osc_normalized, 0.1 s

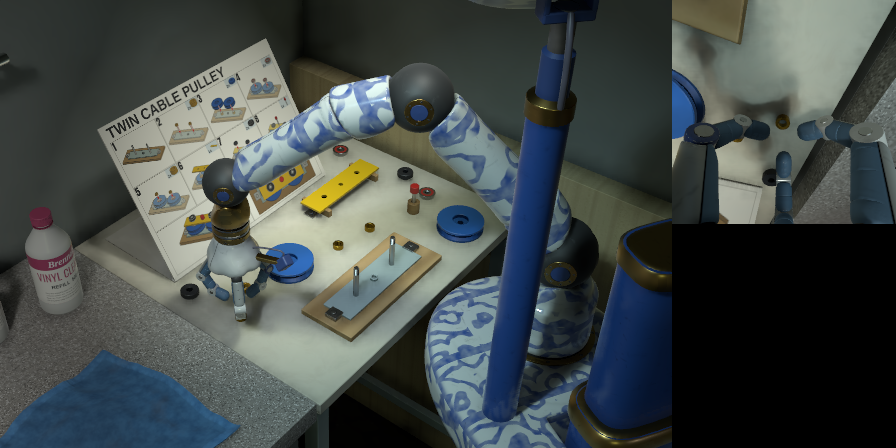R 294 456 38, 0 -1 -100, -33 95 -1, 34, tips 0 -25 133, 21 12 132, -22 12 132. Base. Camera -831 706 1130, 73 -28 -63, -35 -94 0

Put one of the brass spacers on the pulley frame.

[0.002, -0.001, -0.027, 0.000, 0.000, 0.000, 0.52, 0.000, 0.000, 0.000, 0.000, 0.000, 0.000, 0.000, 0.000, 0.000, 0.000, 0.000, 0.000]
